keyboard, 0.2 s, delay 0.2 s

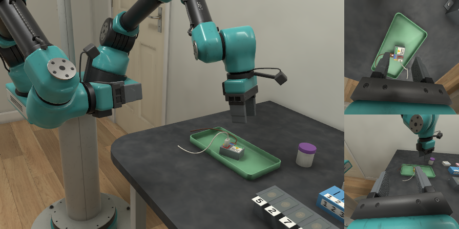R -93 264 732, 75 5 66, 65 -21 -73, 60. L 207 343 796, 18 97 -14, -56 -1 -83, 53. Camera 478, 2 40 92, 100 -4 0

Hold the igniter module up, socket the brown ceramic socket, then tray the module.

L> r1 w1
